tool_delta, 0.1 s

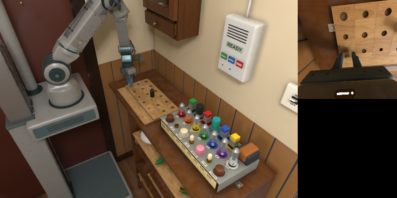R -149 739 1127, 0 100 0, 48 0 -88, 28. Base. Camera 776, -3 61 79, 100 5 0

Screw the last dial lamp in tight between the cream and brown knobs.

R500500506500500500500 B500500500
